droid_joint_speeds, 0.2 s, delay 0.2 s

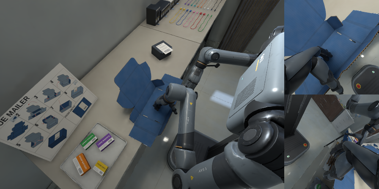R joints -29 40 -9 138 63 -75 -75, 307 -198 828, 20 2 -98, -8 100 1, 62, tips 17 7 124, 27 86 125, 6 86 125, -16 86 121. L joints 13 30 -57 125 14 -95 58, 364 37 837, -36 6 -93, -92 15 37, 96, tips 17 14 122, 29 -101 124, 6 -97 125, -17 -92 121. Torso joints 696. Base. Camera 269 418 1565, 31 -45 -84, -85 -52 -4

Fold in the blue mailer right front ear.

[0.86, -0.05, -0.31, -0.52, 0.28, -0.28, 0.59, 0.35, 0.000, 0.000, 0.000, 0.000, 0.000, 0.000, 0.000, 0.000, 0.000, 0.000, 0.000, 0.000, 0.00, 0.00, 0.00, 0.01, 0.01, -0.01, 0.00, 0.07, 0.000, 0.000, 0.000, 0.000, -0.012, -0.001, 0.000, -0.011, 0.000, -0.003, -0.021, 0.001, -0.004, 0.000, 0.000, 0.00]
